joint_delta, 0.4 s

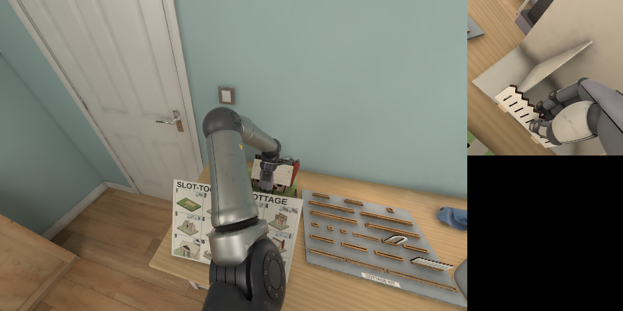R joints -41 133 94 96 -148 81 -27, 47 -486 131, -1 0 -100, 1 100 0, 0, tips 12 33 104, 20 45 105, 5 45 105, -8 36 47. Torso joints 784. Base. Head -75 40. Camera 72 -85 667, 20 -74 -64, -96 -27 0

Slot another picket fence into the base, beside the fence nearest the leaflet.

R501509492503500509497500t501513495i498492497m500494497r500500500 T473 B500500500 E501500
